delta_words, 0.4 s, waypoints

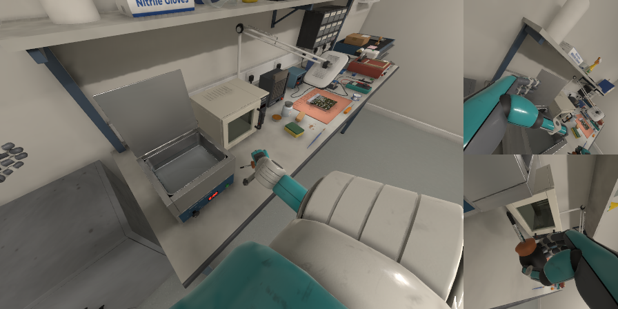R 95 438 340, 23 90 37, -33 -28 90, 28, tips 10 10 82, 13 48 83, 3 49 83, -8 47 81, -18 44 72. L -328 176 136, 80 -3 60, 60 -8 -80, 63, tips 10 8 81, 14 -69 82, 3 -70 83, -8 -70 80, -19 -69 68. Camera 602, 0 76 65, 100 0 0

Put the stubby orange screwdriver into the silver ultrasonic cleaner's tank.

R left 65 up 67 away 9 tipnear 3 ccw 5 tipright 2 close 15t500526492i500486496m500492498r500496499l500500500 L right 0 tipaway 0
